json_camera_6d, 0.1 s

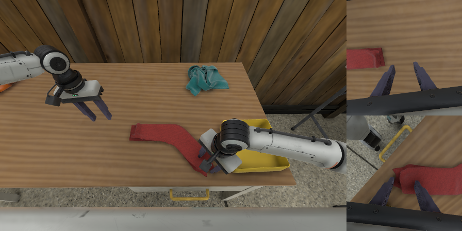R 131 181 575, -5 52 85, -58 -71 40, 59. L -288 5 594, 9 57 81, -99 9 5, 54. Base. Head 0 55. Camera 1352, 0 -58 -81
{"right": {"position": [0.131, 0.181, 0.575], "rotation": [-0.814, 0.472, -0.339, -0.579, -0.712, 0.399], "gripper": 0.059}, "left": {"position": [-0.288, 0.005, 0.594], "rotation": [0.046, 0.814, -0.579, -0.995, 0.090, 0.047], "gripper": 0.054}, "base": [0.000, 0.000, 0.000], "head": [0.001, 0.952]}

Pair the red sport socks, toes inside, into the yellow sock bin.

{"right": {"position": [0.131, 0.183, 0.577], "rotation": [-0.814, 0.472, -0.338, -0.578, -0.713, 0.398], "gripper": 0.060}, "left": {"position": [-0.288, 0.005, 0.594], "rotation": [0.046, 0.814, -0.579, -0.995, 0.090, 0.047], "gripper": 0.054}, "base": [0.000, 0.000, 0.000], "head": [0.001, 0.953]}
